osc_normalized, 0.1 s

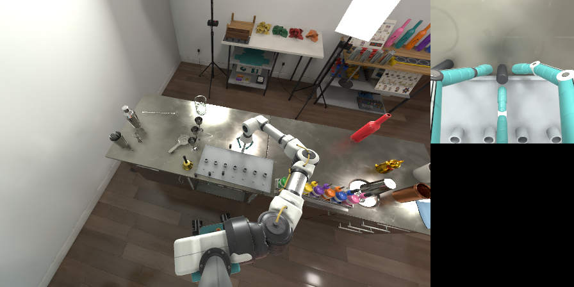R 577 -325 42, 0 0 -100, -82 -57 0, 36, tips 0 -24 199, 21 12 199, -21 12 200. Base. Camera 42 -22 1145, 49 -8 -87, -17 -98 0

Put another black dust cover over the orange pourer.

[0.002, -0.001, -0.008, 0.000, 0.000, 0.000, 0.59, 0.000, 0.000, 0.000, 0.000, 0.000, 0.000, 0.000, 0.000, 0.000, 0.000, 0.000, 0.000]
